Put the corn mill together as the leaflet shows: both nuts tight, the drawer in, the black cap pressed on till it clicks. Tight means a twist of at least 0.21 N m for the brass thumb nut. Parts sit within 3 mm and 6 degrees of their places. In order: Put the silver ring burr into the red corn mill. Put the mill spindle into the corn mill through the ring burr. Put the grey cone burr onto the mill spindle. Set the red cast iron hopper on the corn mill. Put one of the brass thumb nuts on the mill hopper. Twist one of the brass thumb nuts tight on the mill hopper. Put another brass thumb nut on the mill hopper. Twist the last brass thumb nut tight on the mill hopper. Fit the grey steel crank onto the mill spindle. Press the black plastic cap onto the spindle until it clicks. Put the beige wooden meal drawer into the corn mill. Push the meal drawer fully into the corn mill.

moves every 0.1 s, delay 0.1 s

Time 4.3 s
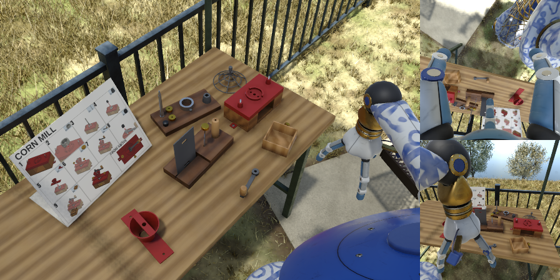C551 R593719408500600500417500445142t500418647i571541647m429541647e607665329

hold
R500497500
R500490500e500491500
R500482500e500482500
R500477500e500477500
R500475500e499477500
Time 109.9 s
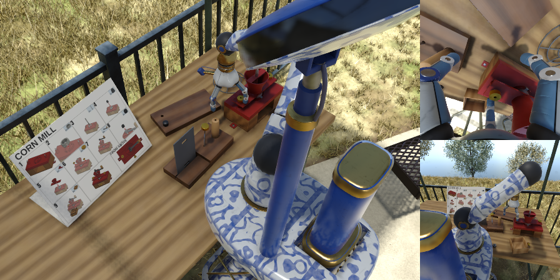C551 R518776529500600500568500574123t500433647i558533646m436538645e574675486

R487499506m509494502
R491500511m511495502
R496500515m512497502
R502500516m509499502
R507501514m505503501
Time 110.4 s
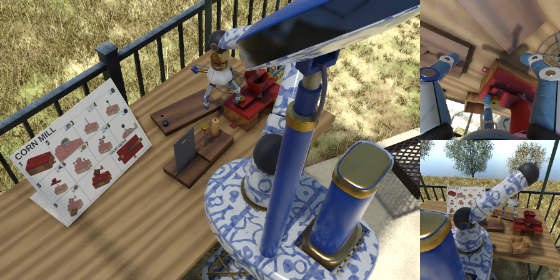C551 R512775533500600499568500573115t500433647i558533646m444526647e570678490

R512501509m501506500
R515501505m498509500
R516501500m494512499
R515501494m489512499e513499494
R511501489m485509498
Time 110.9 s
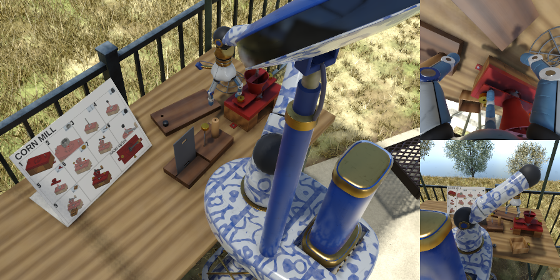C551 R517775536500600500568500574109t500433647i558533646m456530648e572678489

R506501486m486508497
R499500485m488503498
R494499487m492499499
R490499492m498494500
R487500496m503494501
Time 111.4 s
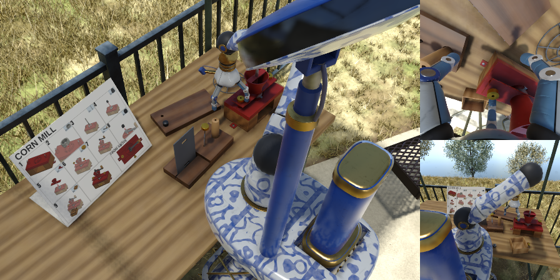C551 R518776530500600500568500574124t500433647i558533646m437542645e574675487

R487500501m504492501
R487500506m507492502
R491500512m510493502
R495500515m512495502
R502500515m511497502
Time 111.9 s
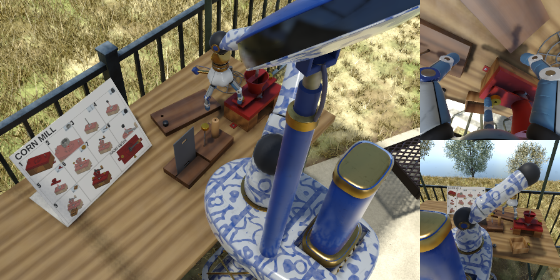C551 R513776531500600499568500573122t500433647i558533646m434530645e571677489

R507501514m509502502
R512501511m505506501
R515501506m500510501
R516501499m495512500
R515501494m490515499
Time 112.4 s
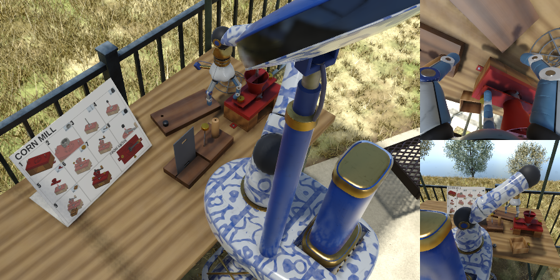C551 R516775536500600499568500573108t500433647i558533646m454523648e572679490

R511501489m484513498
R506501485m481508497
R500500485m484503497
R494500487m488498498
R490500492m495496499
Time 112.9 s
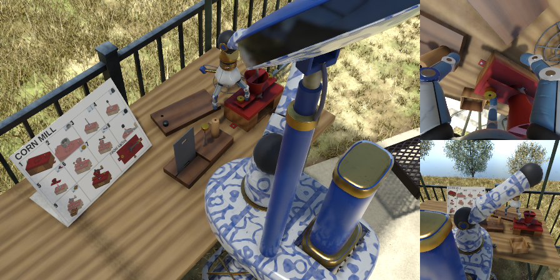C551 R520776531500600500567500574122t500433647i558533646m440542645e575676487

R487500496m503495501
R487500502m505494502
R488500507m508494502
R491500511m511494503
R495500514m514496503
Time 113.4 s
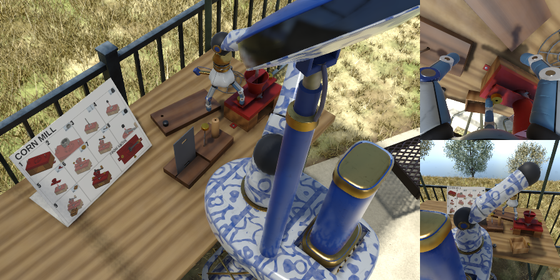C551 R514776530500600499568500573124t500433647i558533646m432535644e571676488

R502500516m514500503
R507500515m514505502
R512501512m509509501
R515501506m501508500
R515501499m496509499
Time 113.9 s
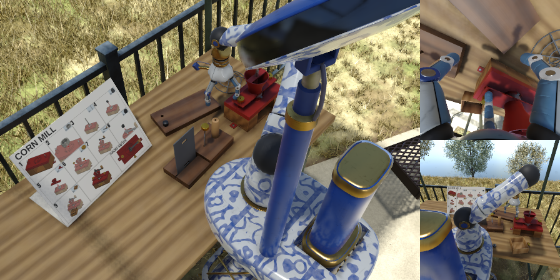C551 R514775536500600499568500573110t500433647i558533646m451527648e571679490

R514501494m492508499
R510501489m489507499
R506500487m487506498
R503500490m488502498
Rm490498499
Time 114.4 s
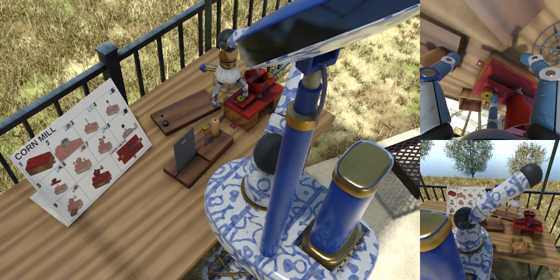C551 R520776533500600500567500574119t500433647i558533646m446543646e575676487

Rm494496500
Rm499493501
Rm502494501
Rm503495501
R500499501m503497501
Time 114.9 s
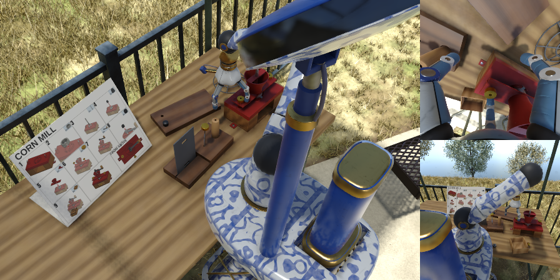C551 R520776532500600500568500574120t500433647i558533646m439536646e575676487

Rm504497501
hold
Rm505497500
hold
Rm506496500
R498500497m506496501
R495500492
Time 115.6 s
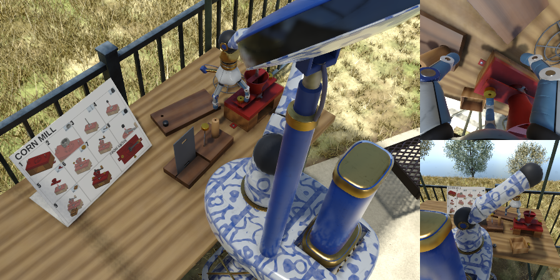C551 R520776532500600500568500574120t500433647i558533646m440535646e576676487

R490499491m506495501
R486499493
R485499498m508494502
R486500504m509495502
R489500510m510497502
